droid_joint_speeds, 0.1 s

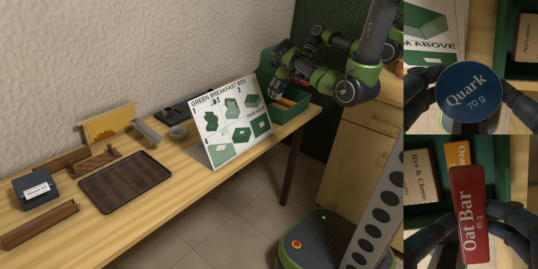R joints 6 4 90 40 -96 84, 501 -192 174, 7 0 -100, 4 -100 0, 27, tips 0 -21 145, 12 22 146, -12 23 146. L joints -15 -7 106 35 -78 101, 457 68 199, 21 1 -98, 3 -100 -1, 46, tips 0 31 145, 12 -32 146, -12 -32 146. Torso joints 838. Base. Camera -236 1117 794, 63 -54 -56, -65 -76 0

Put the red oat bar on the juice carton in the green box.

[0.30, 0.31, -0.48, -0.05, -0.09, -0.41, 0.90, 0.000, 0.000, 0.000, 0.000, 0.000, 0.000, 0.000, 0.000, 0.000, -0.56, 0.27, -0.26, -0.24, 0.28, 0.50, 0.76, 0.000, 0.000, 0.000, 0.000, 0.000, 0.000, 0.000, 0.000, 0.000, 0.000, 0.000, 0.000, 0.00]
